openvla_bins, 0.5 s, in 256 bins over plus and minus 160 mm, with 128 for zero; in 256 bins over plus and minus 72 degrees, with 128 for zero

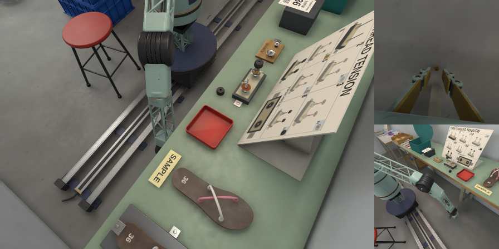R -24 298 1335, 22 52 82, 56 -76 33, 40. Camera 1381, -7 -46 -89

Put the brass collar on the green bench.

128 130 131 128 128 128 58
